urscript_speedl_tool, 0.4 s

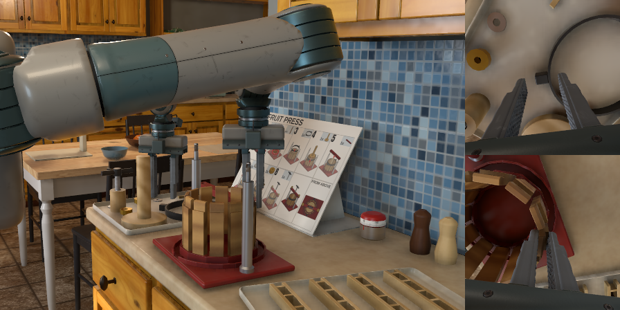R 48 312 1150, 2 100 0, 100 -2 -4, 13. L -190 390 1510, 0 100 0, 97 0 -24, 46. Base. Camera 443, 0 18 98, 100 -1 0

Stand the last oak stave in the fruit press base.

speedl(in_tool([0.002, 0.001, 0.002, -0.01, 0.00, 0.00]), a=5) # right
rq_move(195) # right
speedl(in_tool([0.000, 0.000, 0.000, 0.00, 0.00, 0.00]), a=5) # left
rq_move(163) # left
set_base([0.000, 0.000, 0.000])
